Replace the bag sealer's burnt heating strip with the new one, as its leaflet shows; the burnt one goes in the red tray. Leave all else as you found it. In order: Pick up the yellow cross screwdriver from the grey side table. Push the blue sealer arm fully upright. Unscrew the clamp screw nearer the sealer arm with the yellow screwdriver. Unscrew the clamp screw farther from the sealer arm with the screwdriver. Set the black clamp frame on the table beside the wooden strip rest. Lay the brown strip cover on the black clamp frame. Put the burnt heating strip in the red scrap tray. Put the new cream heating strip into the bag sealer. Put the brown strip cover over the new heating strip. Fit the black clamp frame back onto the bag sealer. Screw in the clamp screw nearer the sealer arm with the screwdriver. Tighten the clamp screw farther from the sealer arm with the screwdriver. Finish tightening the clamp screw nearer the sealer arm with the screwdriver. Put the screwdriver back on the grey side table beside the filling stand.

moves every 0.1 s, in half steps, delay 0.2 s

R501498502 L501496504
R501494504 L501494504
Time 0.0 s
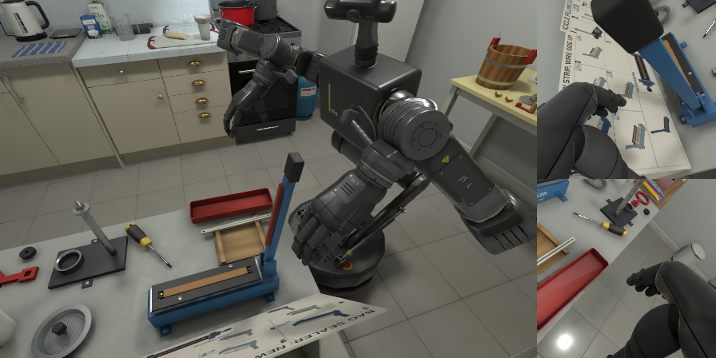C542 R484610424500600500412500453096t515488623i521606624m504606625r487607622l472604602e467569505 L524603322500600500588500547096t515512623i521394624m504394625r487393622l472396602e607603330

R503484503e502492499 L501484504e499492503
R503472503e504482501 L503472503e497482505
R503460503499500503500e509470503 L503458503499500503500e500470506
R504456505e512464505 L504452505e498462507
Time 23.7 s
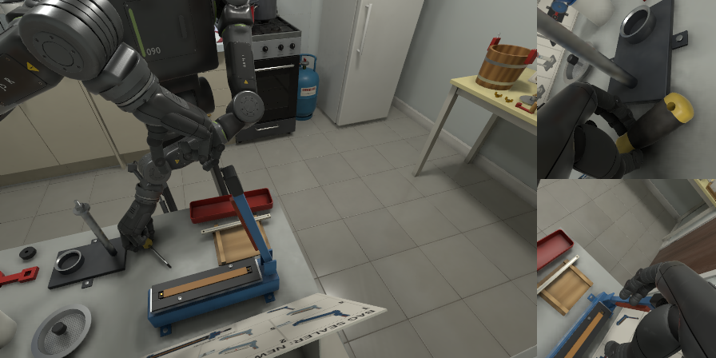C542 R464573337485599492587517545052t515513624i523580625m506581626r490540566l478540560e383548347 L409662361508600494563500578021t515471624i524435625m506435625r490460564l479461558e481600432

L501442502m499509497r500500497l501499498e516482484
L499450503r500500497l500500498e512484486
L501468502
Li498510497r500499497l500500498
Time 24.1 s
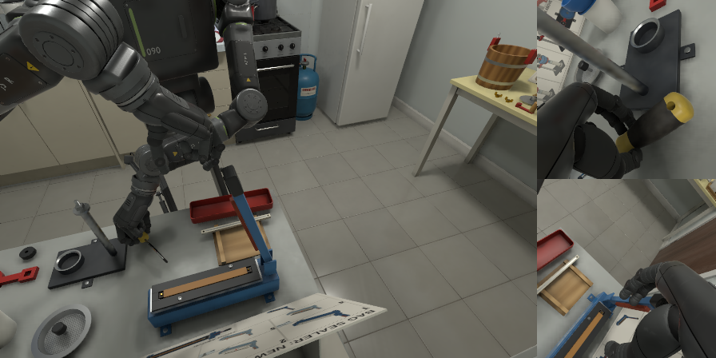C542 R464573337485599492587517545052t515513624i523580625m506581626r490540566l478540560e383548347 L409653361508600494563500578021t515471624i524435625m507435625r490460560l480460555e484597429

hold
hold
Lr499499499l500499499e502490493
L499496503e510472478
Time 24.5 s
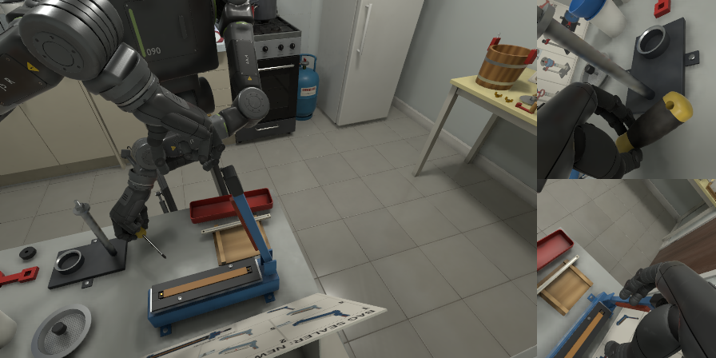C542 R464573337485599492587517545052t515513624i523580625m506581626r490540566l478540560e383548346 L409650361508600494563500578021t515471624i524435625m506436625r491459557l479460552e484596429

Le516456465
Lr500499499l500499499e517448461
Le513446462
Le508458472
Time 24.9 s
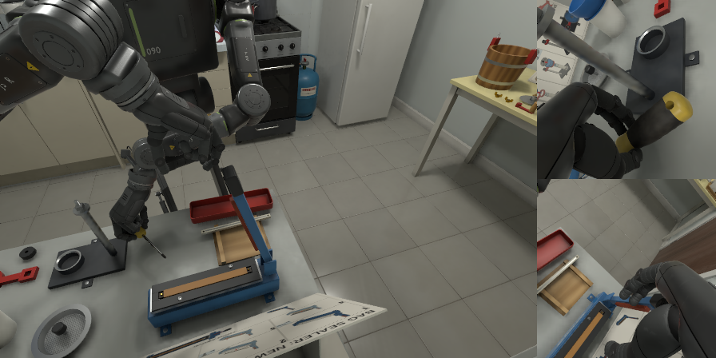C542 R464573337485599492587517545052t515513624i523580625m506581626r490540566l478540560e383548347 L409650361508600494563500578021t515471624i524435625m506436625r490459557l479459552e487589423

hold
hold
hold
hold
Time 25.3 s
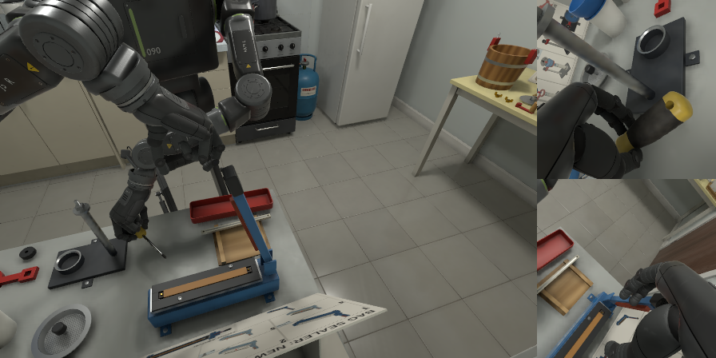C542 R464573337485599492587517545052t515513624i523580625m506581626r490540566l478540560e383548347 L409650361508600494563500578021t515471624i524435625m506436625r490458556l478459551e488584420

R503500503 L509490503502502508500e516506510
R507502502 L521478506507504517500e534516521
R511504501 L539464511512504532500e562524537
R511504501 L550452513514504544500e579518544
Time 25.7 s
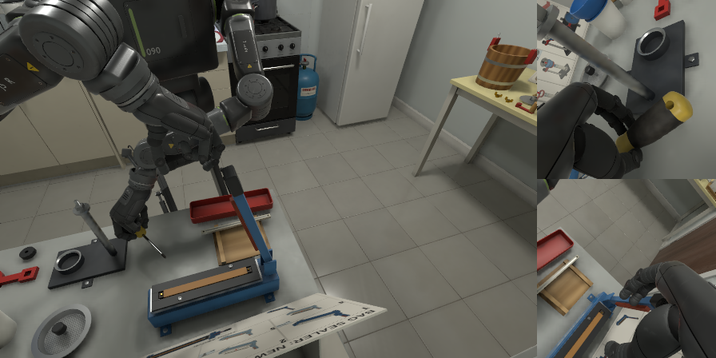C542 R465574337485599492587517545052t515513624i523580625m506581626r490540566l478540560e383548347 L411648361500600497564502577021t515471624i524435625m506436625r490458556l478459551e491585422

R508504499 L560444510512500551500e586506546
R508504499 L558444505510494551500
R506504500 L556450499506484551500
R506504500500502500500 L556454493501478550500
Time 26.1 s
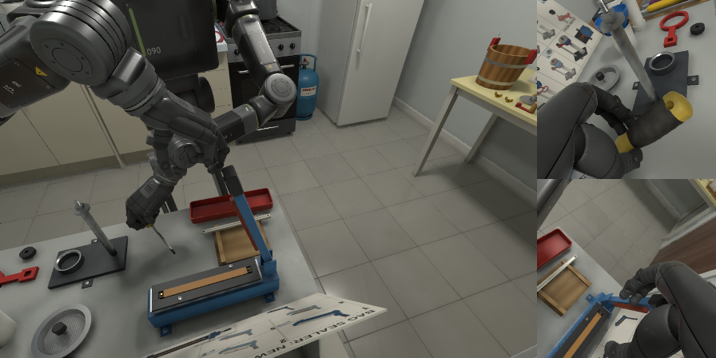C542 R467575336485599492587517545052t515513624i523580625m506581626r490540566l478540560e385548347 L421637363467594504559518578021t515471624i524435625m506436625r490458556l478459551e507587431

R508504499500522500500 L557456486499472549500
R510504499500548500500 L555458483494470546500
R508504499498580501500 L554460479489468543500
R506506498498602501500 L555460476485466538500
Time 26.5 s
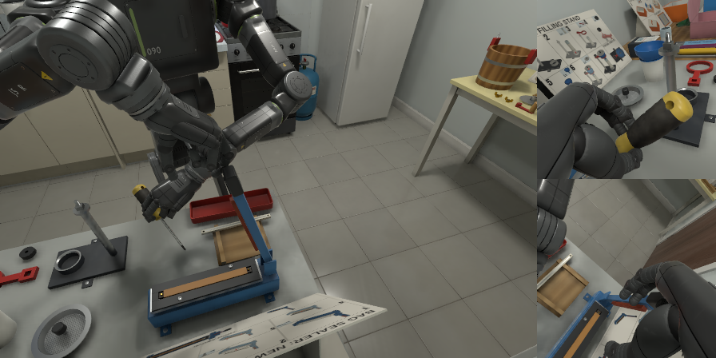C542 R468576335483598496595517526052t515513624i523580625m506581626r490540566l478540560e384549347 L431628359438578492534536587021t515471624i524435625m506436625r490458556l478459551e517592444

R506504498500616500500 L556458472482462535500
R506506486500622500500m498500500 L555460468479462534500t501484496m500509496r500499500e492536549
R509508470500628500500m495503500 L554462460477462534500e468554552
R509508455500630500500i500501500m494508500 L553468454481462533500e429576560
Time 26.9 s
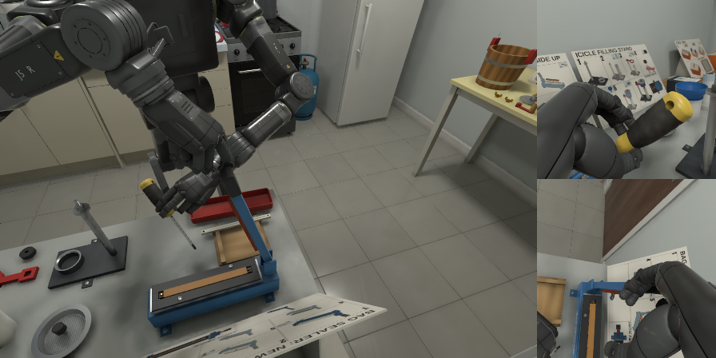C542 R469577340484598506592517464048t515513624i524579626m511574625r490540566l478540560e381549347 L440620355427561469506551586021t515471624i524435625m506436625r490458556l478459551e518598455

R509510462504628501500m495512500 L551476455486460536500e395586560
R507506487503626501500 L544476467489460537500e377578556
R501502504500622500500m499502500e568480510 L536474482491462538500e374560540
R501500510498620501500e566452511 L532472488494462540500e374542527
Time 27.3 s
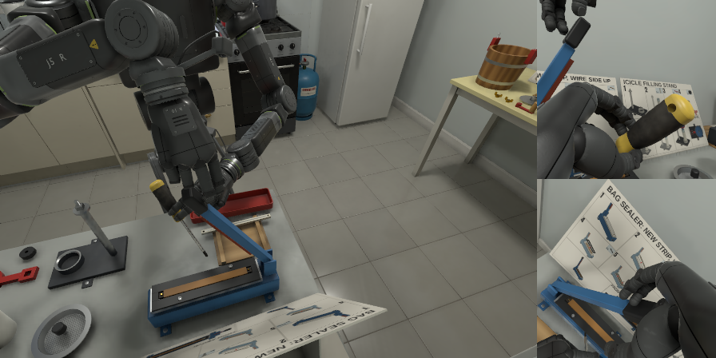C542 R472580333496598518522518404053t515513625i524580625m505583625r490540566l478540560e389547347 L452613344428536441466556575021t514472624i524436625m507436625r490457556l478459551e501613465

R502500506499620503500m501499500e567426514 L533478485497460539500e383528514
R506504498501620502500e572420523 L535484478500460540500e392516505
R505506496500620500500m501498500e572426530 L536490476504462541500e419508496
R506504498500620500500e572434536 L537492478508462539500e462500491
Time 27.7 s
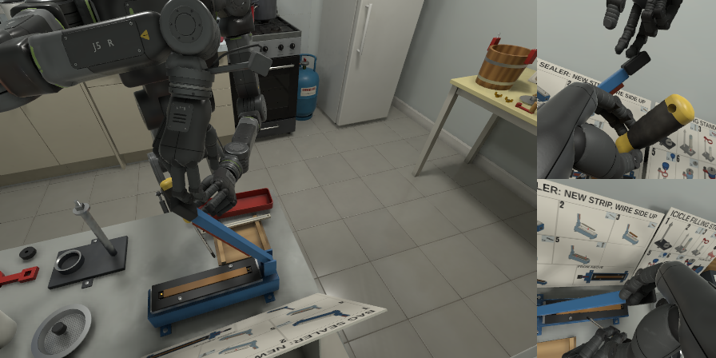C542 R473580334508598516454518413053t515513624i524580625m506582625r490540566l478540560e402535350 L459609341438518424437546563021t514472624i524436625m507436625r490457556l478459551e478619469

R504502501498620501500e574444542 L540498481512462538500e508496487
R507500502498612501500e568460542 L542502487516462537500t503483495i499508498e534492481
R508502504500572500500 L543518489522464535500e533492477
R507504502500530500500 L541524491526468530500e526490475
